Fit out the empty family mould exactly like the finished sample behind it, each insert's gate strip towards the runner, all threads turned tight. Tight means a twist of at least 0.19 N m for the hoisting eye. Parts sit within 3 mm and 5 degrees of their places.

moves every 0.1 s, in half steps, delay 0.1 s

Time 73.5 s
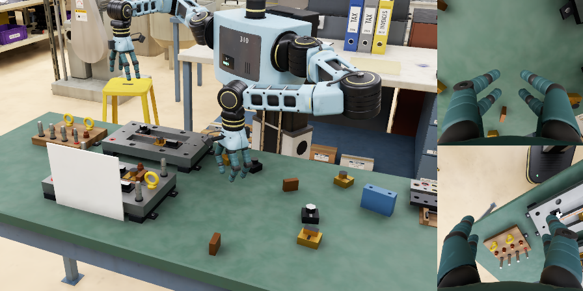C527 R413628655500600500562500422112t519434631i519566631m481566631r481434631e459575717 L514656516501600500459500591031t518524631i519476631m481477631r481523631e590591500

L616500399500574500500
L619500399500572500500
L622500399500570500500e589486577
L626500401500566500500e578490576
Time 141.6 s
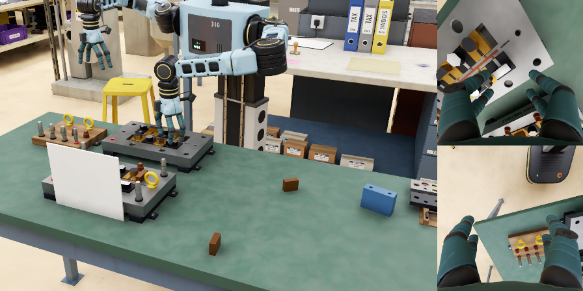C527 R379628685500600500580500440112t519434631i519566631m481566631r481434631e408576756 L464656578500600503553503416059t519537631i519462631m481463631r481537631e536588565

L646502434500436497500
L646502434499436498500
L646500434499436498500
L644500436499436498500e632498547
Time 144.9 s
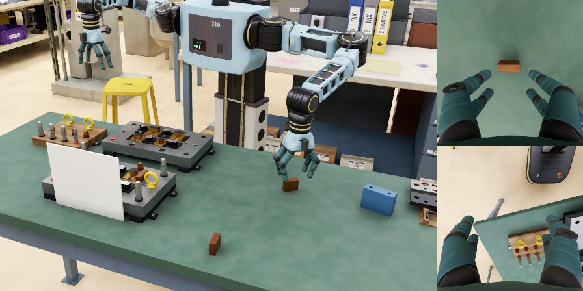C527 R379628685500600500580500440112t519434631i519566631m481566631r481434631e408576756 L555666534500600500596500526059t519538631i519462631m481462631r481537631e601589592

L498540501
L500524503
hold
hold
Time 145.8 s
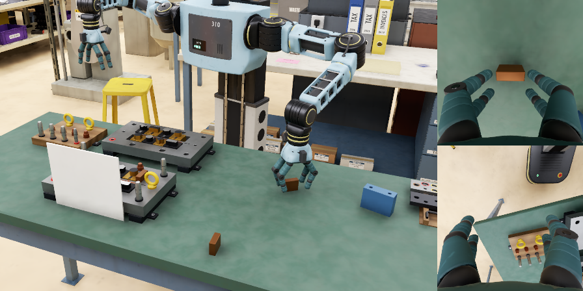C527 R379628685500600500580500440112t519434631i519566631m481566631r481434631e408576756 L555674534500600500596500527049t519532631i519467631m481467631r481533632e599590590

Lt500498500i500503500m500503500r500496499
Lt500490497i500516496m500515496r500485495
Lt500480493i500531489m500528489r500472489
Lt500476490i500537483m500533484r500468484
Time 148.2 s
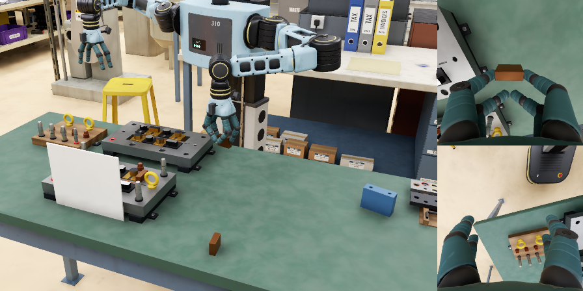C527 R379628685500600500580500440112t519434631i519566631m481566631r481434631e408575756 L499651563503600498575497434038t519526631i519471631m481492626r481508626e576587571

L370498571500572500500i500523493
L370498571501572502500i500522494m500499500r500501500
L368498573501570502500t500487497
L368498573500568503500t500488497i500521494
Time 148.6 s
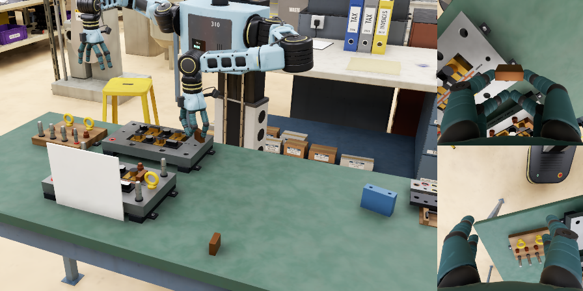C527 R379628685500600500580500440112t519434631i519566631m481566631r481434631e408576756 L478651574503600497544496410038t519526631i519471631m481492626r481508626e555586565

L366500574498566501500m500499500r500501500e354498512
L365498572498566501500e354496524
Re500496500 L364498574498564501500
L364498574500560503500t499487497i500522494m500501500r500499500
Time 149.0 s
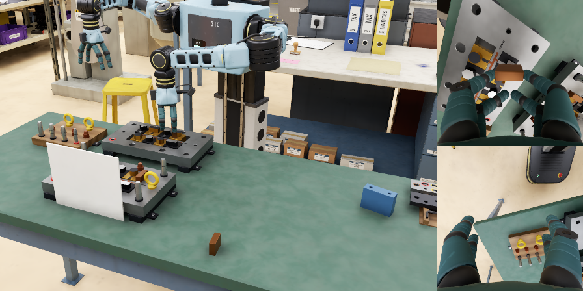C527 R379629685500600500580500440112t519434631i519566631m481566631r481434631e408576756 L454651587502600496505496400038t519526631i519471631m481491626r481509626e526586567

L362498575500558503500
L364506574500552503500
L368514573498546504500
L390526562498538504500
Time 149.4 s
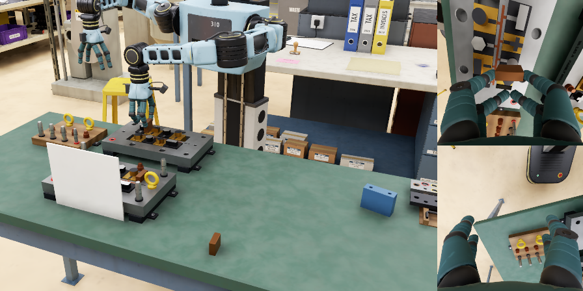C527 R379628685500600500580500440112t519434631i519566631m481566631r481434631e408575756 L432652598501600496475496403038t518526631i519471631m481492626r481508626e504587578

L422534544498528504500
L456534526500518503500i500521494m500499500r500501500
L480522511
Lt501488497i500520495m500498501r500502501
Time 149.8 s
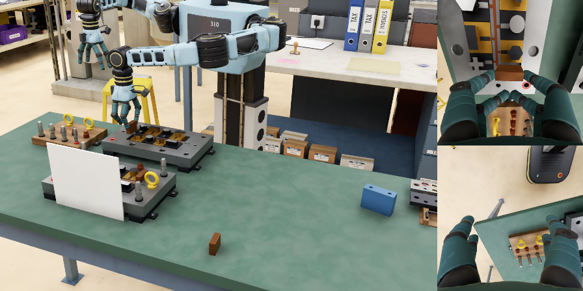C527 R379629685500600500580500440112t519434631i519566631m481566631r481434631e408575756 L422657604500600495463495407038t518526631i519471631m481492626r481508626e496590586

L500502500500500503500
hold
hold
hold
hold
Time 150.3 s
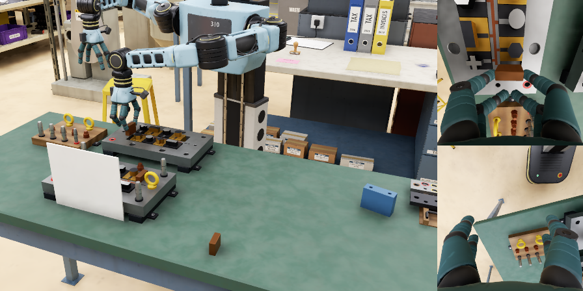C527 R379628685500600500580500440112t519434631i519566631m481566631r481434631e408575756 L421658604499600495463495407038t519526631i519471631m481490627r481509627e495591587

hold
L507496499
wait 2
L503498500
hold
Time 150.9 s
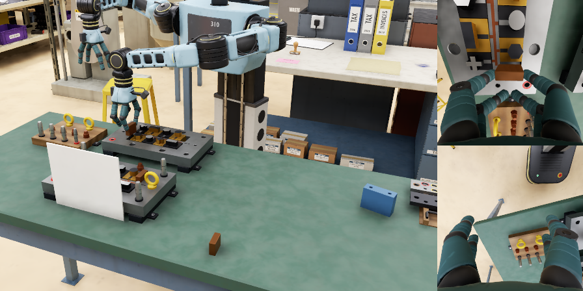C527 R379628685500600500580500440112t519434631i519566631m481566631r481434631e408575756 L421658604498600495463495407038t519526631i519471631m481490627r481509627e495591586

hold
hold
L503500497
L503504495
L502508493501500502500
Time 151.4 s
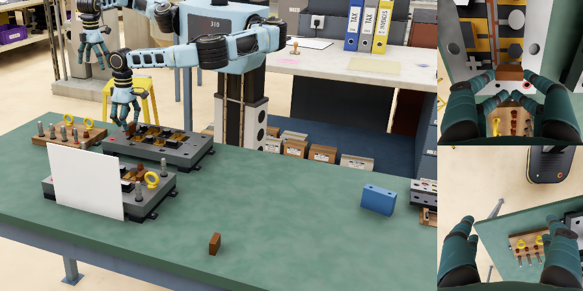C527 R379628685500600500580500440112t519434631i519566631m481566631r481434631e408575756 L421658604498600495463495407038t519526631i519471631m481490627r481509627e495591586

L503510495
L505510496
L506506498
L507504499
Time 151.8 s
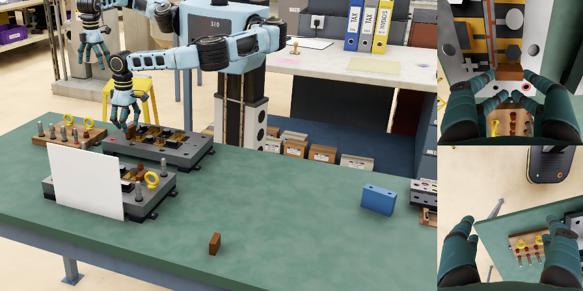C527 R379628685500600500580500440112t519434631i519566631m481566631r481434631e408575756 L421660603498600496463495407038t519526631i519471631m481490627r481509627e496592586

L506502501
L504502502
L503502503
L503502503502500499500
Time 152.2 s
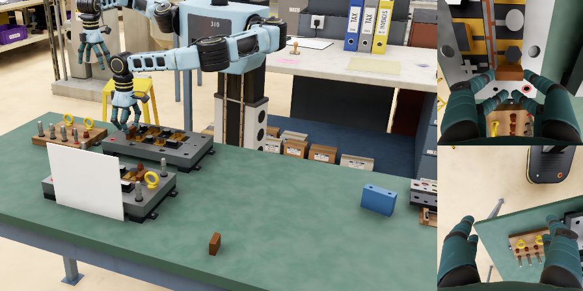C527 R379628685500600500580500440112t519434631i519566631m481566631r481434631e408575756 L422661603498600496463495407038t519526631i519471631m481490627r481509627e496593586

L503504503503500497500
L503506500506500498500
L502508499507500496500
L500510497509500498500
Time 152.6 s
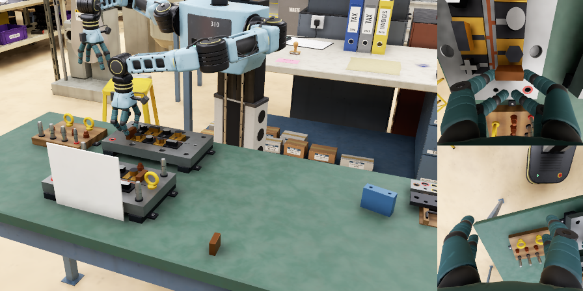C527 R379628685500600500580500440112t519434631i519566631m481566631r481434631e408575756 L421662603499600498463498407038t519526631i519472631m481490627r481509627e496593586

L502510499
L502512499
L503512500500500500500
L503512500
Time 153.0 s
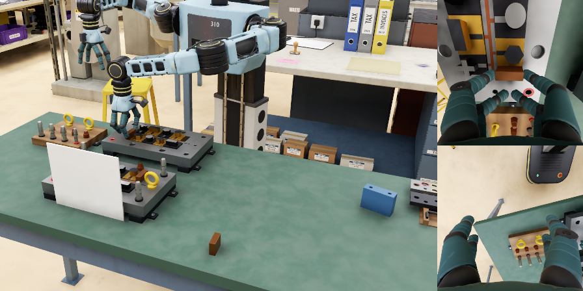C527 R379628685500600500580500440112t519434631i519566631m481566631r481434631e408575756 L421664603500600501463501407038t519526631i519471631m481490627r481509627e495595587

L503508500
hold
hold
hold
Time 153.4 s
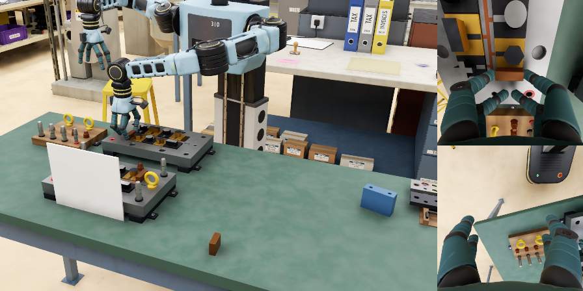C527 R379628685500600500580500440112t519434631i519566631m481566631r481434631e408575756 L421665603500600501463501407038t519526631i519471631m481490627r481509627e495596587

Lt500492499i500514497
L503500500t500498500i500504499
L503498500t500501500i500499500m500499500r500501500
L503494500t500503500i500497500m500496500r500504500
L503480500t500505500i500495500m500493501r500507501
L503462500t500514499i500486499m500478503r500523503
L503438500t500509499i500489499m500478503r500523503
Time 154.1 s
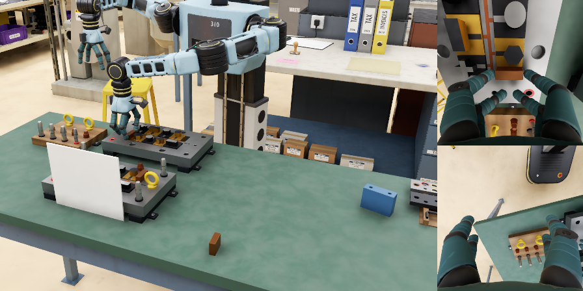C527 R379629685500600500580500440112t519434631i519566631m481566631r481434631e408575756 L421664603500600501463501407047t519530631i519467631m481486628r481514628e495596587

L504420502498500501500t500505500i500496500m500481503r500519503
L503422500i500502500m500489501r500511501
L504436502
L503460500m500497500
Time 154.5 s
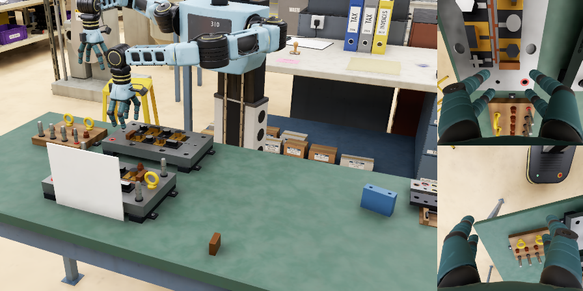C527 R379628685500600500580500440112t519434631i519566631m481566631r481434631e408575756 L421653603499600500463500407061t519538631i519461631m481465631r481535631e496590586

hold
hold
hold
hold
B503501500
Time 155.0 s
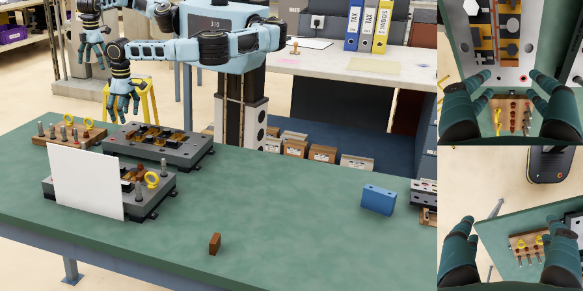C527 R379628685500600500580500440112t519434631i519566631m481566631r481434631e408575756 L421649602500600500463500407060t519538631i519462631m481463631r481537631e496588585

B512503500
B525507500
B537510500
B545513500
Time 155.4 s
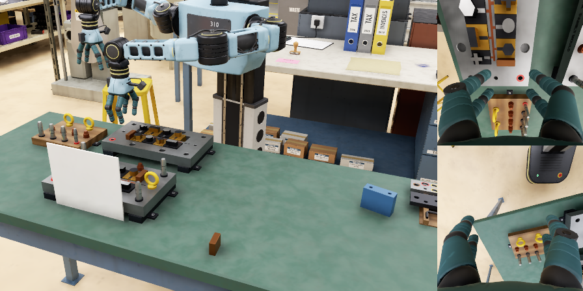C527 R378628682500600499580500440112t519434631i519566631m481566631r481434631e406576751 L420648599499600500462499407060t519538631i519462631m481463631r481537631e494588581

L501502492 B549514500
B549514500
B545512500
B536510500
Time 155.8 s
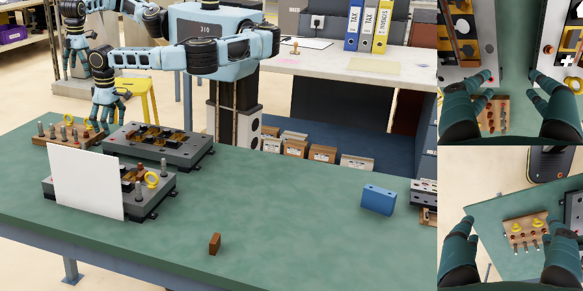C527 R370629660500600500580500440112t519434631i519566631m481566631r481434631e398576732 L412649578500600500463500407060t519538631i519462631m481463631r481537631e487588562

B525507501
B512504501
hold
hold
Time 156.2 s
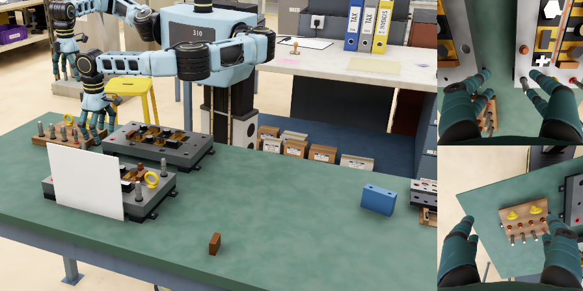C527 R365629649500600500580500440112t519434631i519566631m481566631r481434631e395575721 L408649567500600500463500407060t519538631i519462631m481463631r481537631e483588550

hold
hold
hold
hold
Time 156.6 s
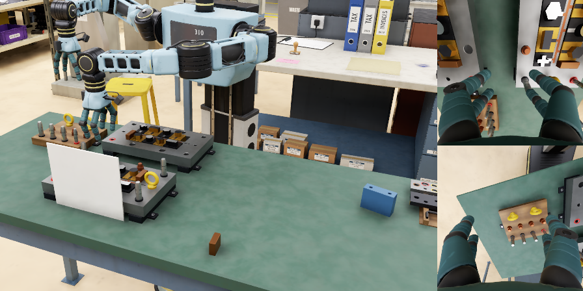C527 R366628650500600500580500440112t519434631i519566631m481566631r481434631e394575721 L408649568500600500463500407060t519538631i519462631m481463631r481537631e483588551

R504498502
hold
hold
hold
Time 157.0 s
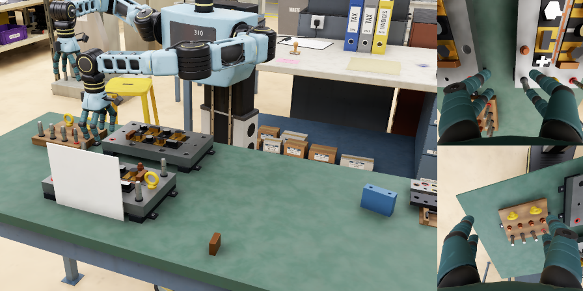C527 R366628650500600500580500440112t519434631i519566631m481566631r481434631e395575721 L408649568500600500463500407060t519538631i519462631m481463631r481537631e483588551

hold
L512496490
L525490477
L547488451
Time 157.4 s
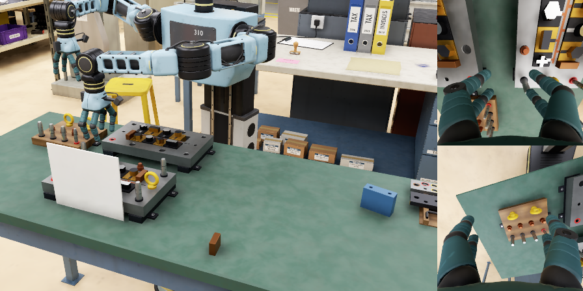C527 R366629650500600500580500440112t519434631i519566631m481566631r481434631e394575721 L408649567500600500463500407060t519538631i519462631m481463631r481537631e483588550

L570490424
L591494399500498500500
L603496386
L611498380
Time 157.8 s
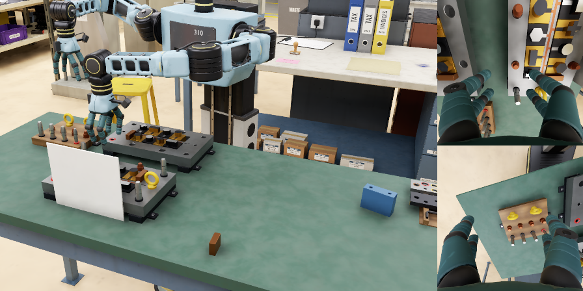C527 R366629650500600500580500440112t519434631i519566631m481566631r481434631e394575721 L417648557499600500463500407060t519538631i519462631m481463631r481537631e493587542

L614498377500496497500
L614500377
L614500377
L613500376
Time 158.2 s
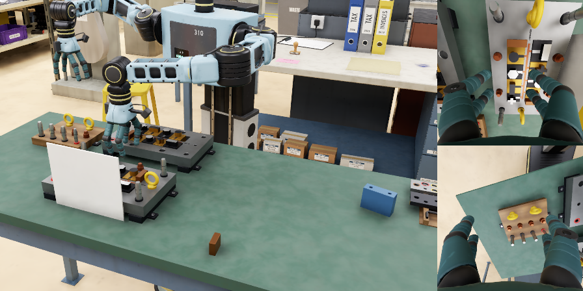C527 R366628650500600500580500440112t519434631i519566631m481566631r481434631e395575721 L434647538499600500464500407060t519538631i519462631m481463631r481537631e511586533

L614500375500496500500
L614500375
L616500376
L614500377499496498500
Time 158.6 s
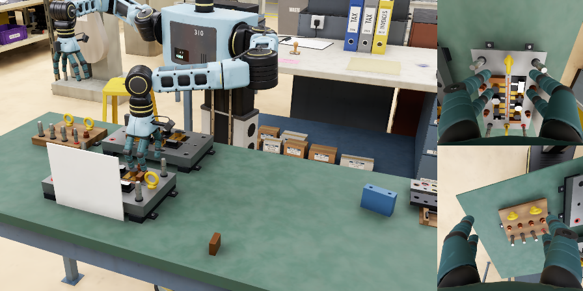C527 R366628650500600500580500440112t519434631i519566631m481566631r481434631e395575721 L454648515499600501466500406060t519538631i519462631m481463631r481537631e531587530

L613498376
L611498377
L611500377499498498500e538498505
L613506379499496498500e527500501
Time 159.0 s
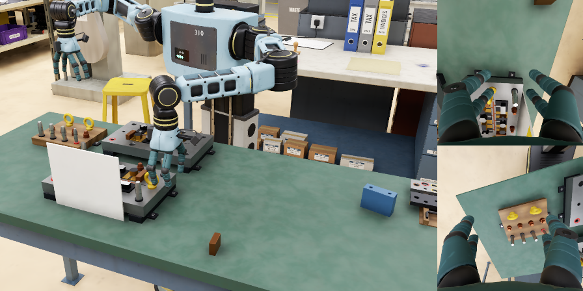C527 R366628650500600500580500440112t519434631i519566631m481566631r481434631e395575721 L469647498499600501467500406060t519538631i519462631m481463631r481537631e539588530

L609516381e511504501
L598542393
L582564411
L557572440
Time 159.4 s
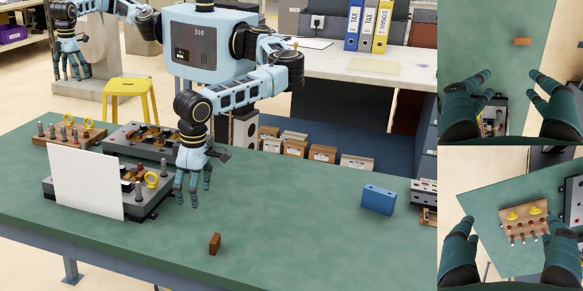C527 R366628650500600500580500440112t519434631i519566631m481566631r481434631e395575721 L486650479499600501469501405060t519538631i519462631m481463631r481537631e542588530

L532566466
L514544486
hold
hold
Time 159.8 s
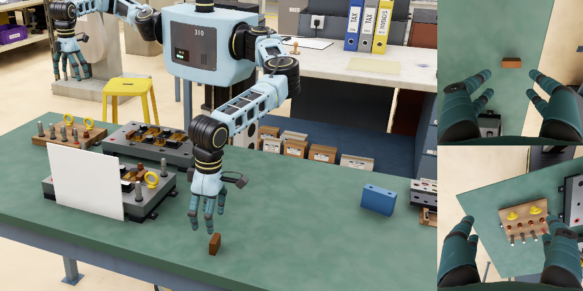C527 R366628650500600500580500440112t519434631i519566631m481566631r481434631e395575721 L493660471500600501469501405060t519538631i519462631m481463631r481537631e540593530

hold
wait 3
L500500503
hold
hold
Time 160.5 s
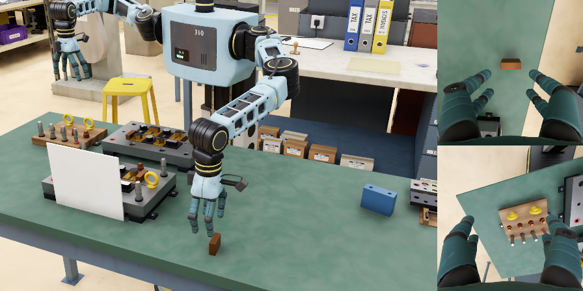C527 R366628650500600500580500440112t519434631i519566631m481566631r481434631e395575721 L493662471500600500469500405060t519538631i519462631m481463631r481537631e540593530

hold
L500514503500498500500
L501530502
L500548500
L500556500
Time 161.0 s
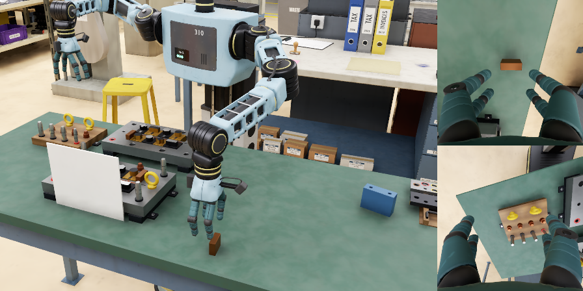C527 R366628650500600500580500440112t519434631i519566631m481566631r481434631e395575721 L493664471500600500470500405060t519538631i519462631m481463631r481537631e539594530

L500554500
L501542502
L501526502
hold
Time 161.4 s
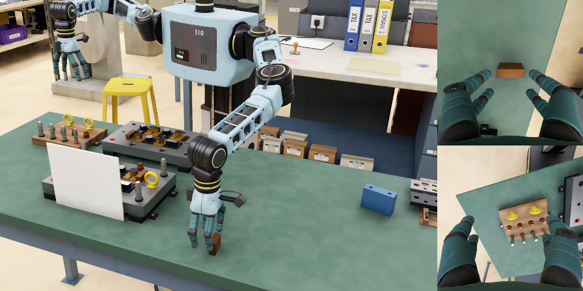C527 R366628650500600500580500440112t519434631i519566631m481566631r481434631e395575721 L493673470500600500470500405060t519538631i519462631m481463631r481537631e536598531

hold
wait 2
Lt500488500i500512500m500512500r500488500
hold
Lt500488500i500512500m500512500r500488500
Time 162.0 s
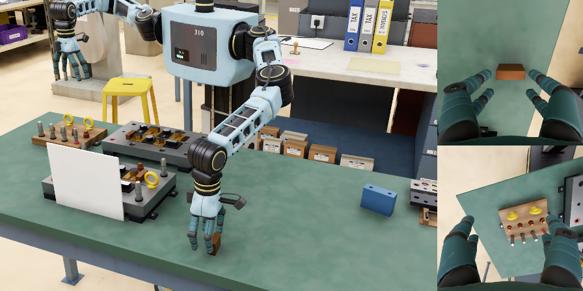C527 R366628650500600500580500440112t519434631i519566631m481566631r481434631e395575721 L493674470500600500470500405056t519536631i519464631m481464631r481535631e536599531

Lt500497499i500504499m500504499r500497499
Lt500490497i500515496m500514496r500487496
Lt500481493i500529489m500526490r500474490
Lt500475490i500537483m500532484r500467484
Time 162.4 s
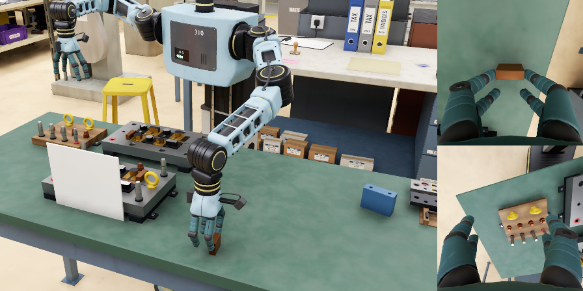C527 R366628650500600500580500440112t519434631i519566631m481566631r481434631e395575721 L493674470500600500470500405040t519528631i519471631m481476630r481524630e536599531

Lm500523488r500476488
L501496502t499474490i500539482m500514493r500486493
L501494502t499476492i500537484m500511495r500489495
L501482502t500477493i500535486m500510496r500490496
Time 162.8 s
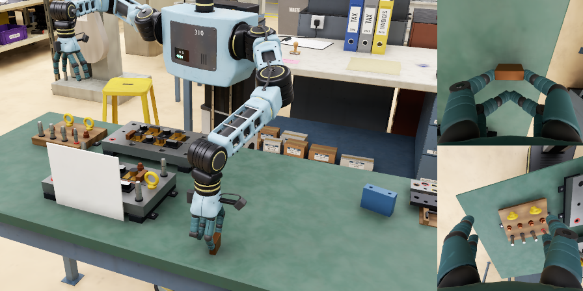C527 R366628650500600500580500440112t519434631i519566631m481566631r481434631e395575721 L493674470500600500470500405037t519525630i519472631m481495624r481505624e536599531

L503464503t500479493i500534487m500508496r500492496
L503436503t500480494i500532488m500507497r500493497
L503406503498500501500t500481495i500530490m500505498r500495498
L503396503t500482495i500529490m500504498r500496498
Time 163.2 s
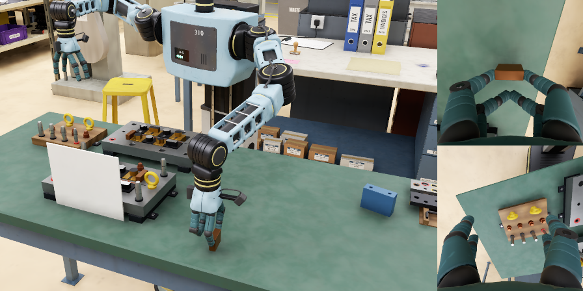C527 R366628650500600500580500440112t519434631i519566631m481566631r481434631e395575721 L493670470500600500470500405037t519525630i519472631m481494625r481506625e537597531

L503406503t500483495i500528491m500503499r500497499
L503432503t500484495i500526491m500502499r500498499
Lt500485496i500525492m500501500r500499500
L501482502t500486496i500524493
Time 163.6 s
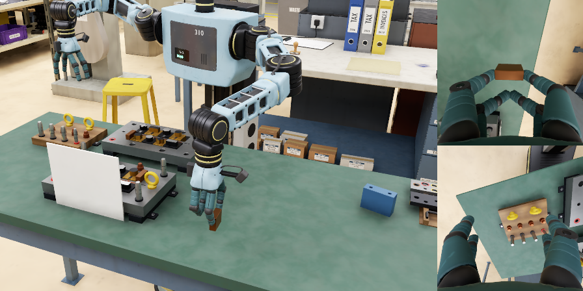C527 R366628650500600500580500440112t519434631i519566631m481566631r481434631e395575721 L493655470499600499470499405038t519526631i519471631m481494625r481506625e541591530

Lm500500501r500500501
Li499523493
Lt500487497
Li499521494m500499500r500501500 B499500501
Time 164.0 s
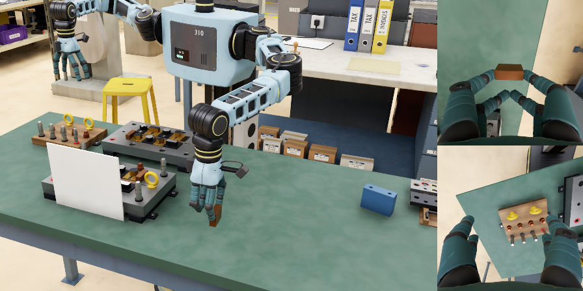C527 R366628650500600500580500440112t519434631i519566631m481566631r481434631e395575721 L493653470499600500470499405038t519526631i519471631m481493627r481507627e541590530

Lt500488497m500498500r500502500 B493497506
Lt500488497i499519495m500497500r500503500 B481491517
L502494506499500498500t500489497i499519495 B467484529
Lt500487497i499522494m500501500r500499500 B455479539
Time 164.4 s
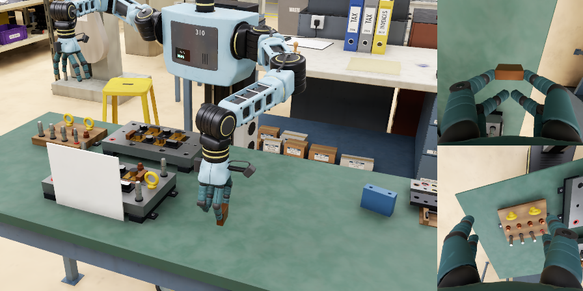C527 R367629649500600501582500443112t519434631i519566631m481566631r481434631e394575723 L500654474500600500473500404038t519526631i519471631m481491627r481509627e545590535

Lt500486497i499524493m500503499r500497499 B448476545
Lt500485496i499526492m500505498r500495498 B445474548
L498500501i499524493 B447474547
Li499523493m500501499r500499499 B452476543
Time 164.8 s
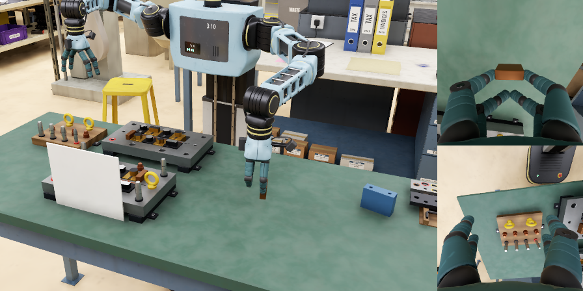C527 R373628659500600500589500454112t519434631i519566631m481566631r481434631e390575732 L527653502500600499486499401038t519526631i519472631m481493626r481507626e562590564

Lt500486496i499522493m500499500r500501500 B461481535
Lt500487497i499521494m500498501r500502501 B473487524
Li499521494 B487494512
Li499521494
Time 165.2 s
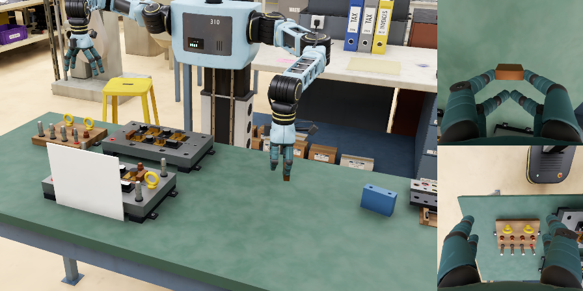C527 R374628664500600500593500463112t519434631i519566631m481566631r481434631e384575738 L542652522500600499495499400038t519526631i519472631m481492626r481508626e573590590

Li499521494
Li499520494
Li499520494
Li499520494
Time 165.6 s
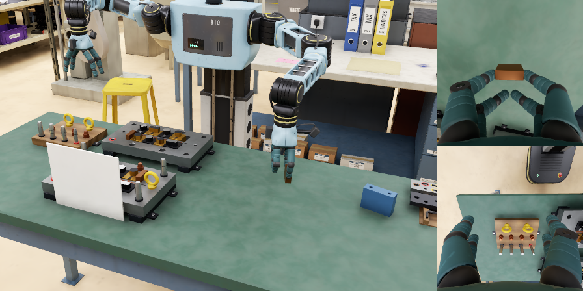C527 R374629661500600501593500463112t519434631i519566631m481566631r481434631e384575738 L543654520500600500495500400038t519526631i519472631m481491627r481509626e573590591

Li498520494
Li498520494m500499500
Li498520494r500501500
Lt500488497i498520495
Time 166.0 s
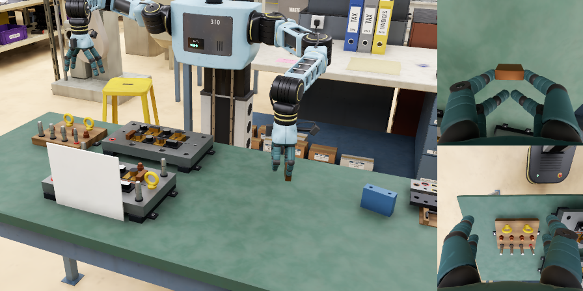C527 R374628663500600500593500463112t519434631i519566631m481566631r481434631e384575739 L543653521500600499495499400038t519526631i519472631m481491627r481509626e574590591

Li498520495
Li498520494
Lt500487497i498521494m500501500r500499500
Li498522494
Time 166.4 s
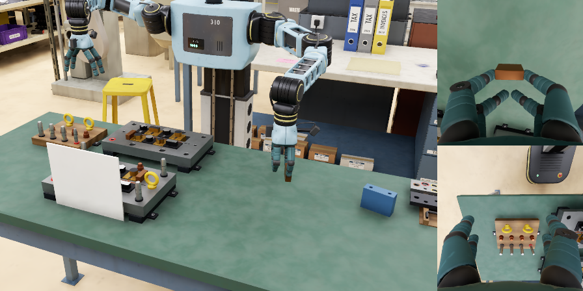C527 R374628663500600500593500463112t519434631i519566631m481566631r481434631e384575739 L543653521500600499495499400038t519526631i519472631m481491627r481509627e574590591

L497498505500502500500i498521494
L490498513500508500500i498521494
L479498528500520500500i498521494
L463496549500540500500t500488497i498520494m500499500r500501500
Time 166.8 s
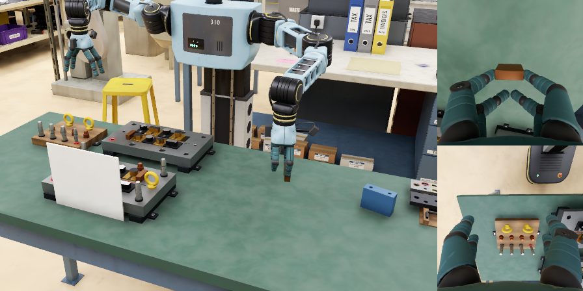C527 R374628662500600500593500463112t519434631i519566631m481566631r481434631e384575739 L541653522500600499491499400038t519526631i519472631m481491627r481509626e575590592

L448496566500558500500i498520494
L437496578498576501500i498520494
L433498582498588501500i498520494
L433498582500598500500i498520494
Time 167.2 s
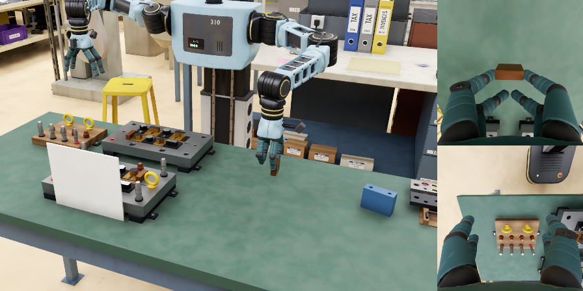C527 R374628662500600500593500463112t519434631i519566631m481566631r481434631e384575739 L534653532500600498462499408038t519526631i519472631m481491627r481509627e579590593

L434498580500602500500i498521494
L436498576501606502500t500487497i498521494m500501500r500499500
L437498575501606502500i498521494
L440498572501608502500i497521494
